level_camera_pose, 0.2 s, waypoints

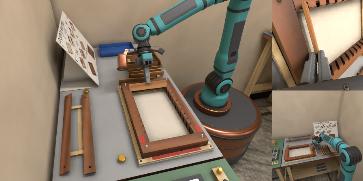R 63 536 752, 14 76 -63, 18 -65 -74, 5. Camera 607, 1 62 78, 100 -2 0
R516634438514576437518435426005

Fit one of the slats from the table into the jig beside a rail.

R516637436514576437518435426000
